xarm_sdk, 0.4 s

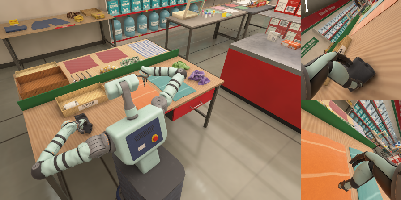R 535 -434 903, 0 0 -100, 70 -72 0, 59, tips 13 3 104, 18 75 106, 3 75 106. L 492 184 795, 15 -16 -97, -67 71 -22, 53, tips 13 -6 105, 18 -72 105, 4 -72 105. Base. Camera -510 396 1814, 58 -50 -64, -65 -76 0
right.set_servo_cartesian([535.2, -434.1, 903.0, 179.9, 0.2, 44.1])
right.set_gripper_position(626)
right.move_thumb(12.5, 3.4, 104.4)
right.move_index(17.7, 75.5, 105.6)
right.move_middle(3.2, 75.3, 105.6)
left.set_servo_cartesian([491.6, 184.0, 795.3, -167.1, 0.0, -136.9])
left.set_gripper_position(562)
left.move_thumb(12.7, -6.4, 104.6)
left.move_index(17.6, -72.1, 105.4)
left.move_middle(3.5, -72.4, 105.2)
base.move(0.0, 0.0, 0.0)

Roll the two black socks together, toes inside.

right.set_servo_cartesian([535.4, -434.4, 902.6, 179.9, 0.2, 44.1])
right.set_gripper_position(629)
right.move_thumb(12.6, 3.1, 104.4)
right.move_index(17.7, 75.7, 105.6)
right.move_middle(3.3, 75.5, 105.6)
left.set_servo_cartesian([493.4, 182.4, 770.6, -167.3, 0.0, -136.9])
left.set_gripper_position(565)
left.move_thumb(12.7, -6.3, 104.6)
left.move_index(17.6, -72.4, 105.4)
left.move_middle(3.6, -72.2, 105.2)
base.move(0.0, -0.2, 0.0)
